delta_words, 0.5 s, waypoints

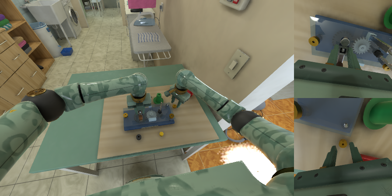R 179 550 403, 0 100 1, -61 -1 79, 36. L -39 506 314, -1 100 -1, 99 1 15, 25. Base. Head -10 51. Camera 602, 0 78 63, 100 0 0

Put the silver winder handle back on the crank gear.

R right 0 L down 13 tipaway 0 close 25 B500499500 E500500
